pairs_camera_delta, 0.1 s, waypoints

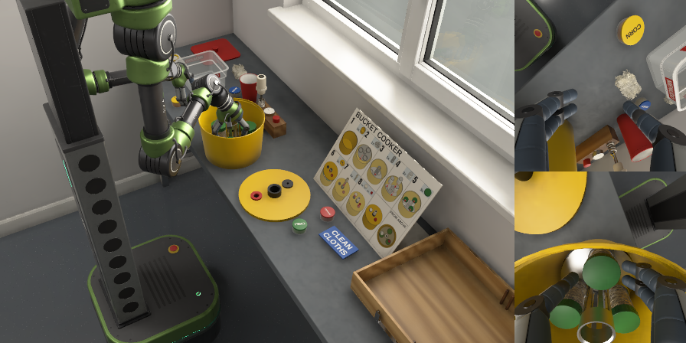R -94 -116 1948, 0 74 67, -99 8 -9, 61, tips 0 -40 146, 12 38 147, -12 38 147. L -259 -297 2139, 27 54 80, 22 -84 49, 65, tips 0 41 145, 12 -40 147, -12 -40 147. Base. Camera 2152, -1 -73 -68

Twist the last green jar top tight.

R: position x=+0 y=+7 z=+7 rotation rx=+0.1 ry=+0.0 rz=+0.1 grip=+1 thumb thumb_x=+0 thumb_y=+1 thumb_z=+0 index index_x=+0 index_y=+0 index_z=+0 middle middle_x=+0 middle_y=-1 middle_z=+0 | L: position x=+0 y=+0 z=+0 rotation rx=+0.1 ry=+0.0 rz=+0.0 grip=-1 thumb thumb_x=+0 thumb_y=+0 thumb_z=+0 index index_x=+0 index_y=+0 index_z=+0 middle middle_x=+0 middle_y=+0 middle_z=+0 | base forward=+0 left=+0 turn_left=+0.0
